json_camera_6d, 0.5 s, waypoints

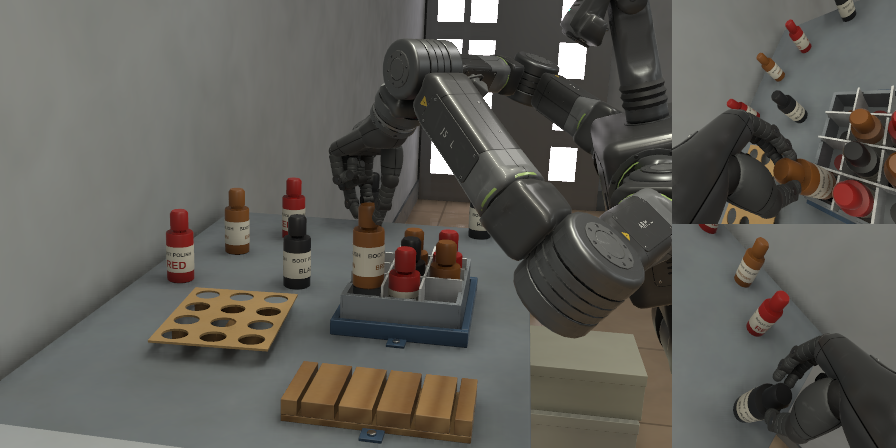R 67 -91 1627, -2 97 26, -100 0 -5, 30, tips 15 23 125, 24 68 126, 6 69 126, -10 40 66, -21 39 60. L 45 -18 1141, -5 96 27, 54 25 -80, 19, tips 15 -29 124, 24 -62 125, 6 -64 125, -10 -43 56, -22 -42 51. Base. Camera 1243, 2 -97 -26
{"right": {"position": [0.067, -0.091, 1.627], "rotation": [0.047, 0.261, -0.964, -0.999, -0.005, -0.050], "gripper": 0.030, "thumb": [0.015, 0.023, 0.125], "index": [0.024, 0.068, 0.126], "middle": [0.006, 0.069, 0.126], "ring": [-0.010, 0.040, 0.066], "little": [-0.021, 0.039, 0.060]}, "left": {"position": [0.045, -0.018, 1.141], "rotation": [0.839, -0.100, 0.534, 0.541, 0.252, -0.802], "gripper": 0.019, "thumb": [0.015, -0.029, 0.124], "index": [0.024, -0.062, 0.125], "middle": [0.006, -0.064, 0.125], "ring": [-0.010, -0.043, 0.056], "little": [-0.022, -0.042, 0.051]}, "base": [0.000, 0.000, 0.000]}

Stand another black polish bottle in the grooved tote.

{"right": {"position": [0.067, -0.086, 1.628], "rotation": [0.047, 0.260, -0.964, -0.999, -0.005, -0.050], "gripper": 0.007, "thumb": [0.016, 0.036, 0.122], "index": [0.023, 0.058, 0.124], "middle": [0.006, 0.059, 0.124], "ring": [-0.010, 0.040, 0.065], "little": [-0.021, 0.039, 0.059]}, "left": {"position": [0.044, 0.036, 1.156], "rotation": [0.840, -0.100, 0.534, 0.541, 0.252, -0.803], "gripper": 0.004, "thumb": [0.016, -0.051, 0.116], "index": [0.022, -0.050, 0.121], "middle": [0.006, -0.052, 0.120], "ring": [-0.010, -0.043, 0.056], "little": [-0.022, -0.042, 0.050]}, "base": [0.000, 0.000, 0.000]}
